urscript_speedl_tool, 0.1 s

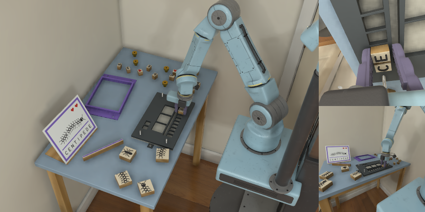R 108 1301 1229, -2 100 -5, -92 0 38, 28. Base. Camera 1331, 0 72 70, 100 0 0

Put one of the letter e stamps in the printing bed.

speedl(in_tool([-0.015, 0.041, -0.108, -0.05, 0.02, 0.17]), a=5)
rq_move(155)
set_base([0.000, 0.000, 0.00])
